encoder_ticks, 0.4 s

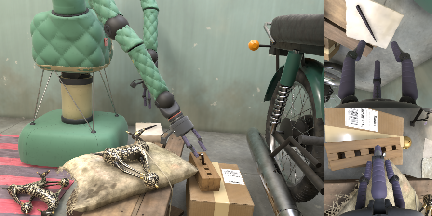R joints 36 100 23 15 15 -10 -99, 648 -433 256, 60 -26 -76, 43 -69 58, 38. L joints -17 75 42 59 105 -19 -33, 419 -78 336, 6 -4 -100, -83 55 -7, 61. Torso joints 22. Camera 547 -1418 706, -5 96 -27, 100 7 5
2461,3183,2306,2221,2220,1936,926,38,1856,2905,2526,2722,3245,1837,1670,61,22

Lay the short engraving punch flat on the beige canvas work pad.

2462,3352,2057,2260,2316,1976,829,0,1932,2643,2729,2807,3094,1843,1749,92,22
